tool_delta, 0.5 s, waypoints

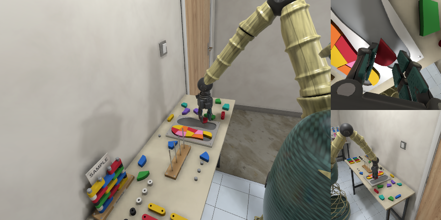R 178 642 883, 0 100 1, 99 0 15, 41. Base. Camera 730, -7 53 84, 99 12 0

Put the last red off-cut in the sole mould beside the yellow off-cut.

R400477504500499530498 B500500500
